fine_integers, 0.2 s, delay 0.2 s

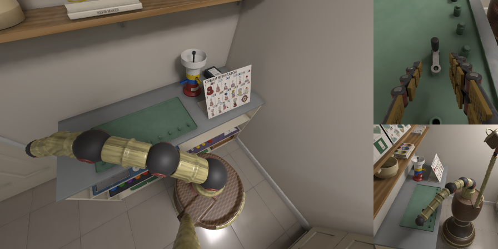R 587 319 85, -18 -75 -64, -97 23 0, 46. Base. Camera 31 153 816, 40 -35 -85, -66 -75 1
58664,31895,8498,14682,-18546,6830,4568,0,0,0

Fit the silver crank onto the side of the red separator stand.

58626,31564,8462,14685,-18570,6828,4569,0,-2,-1
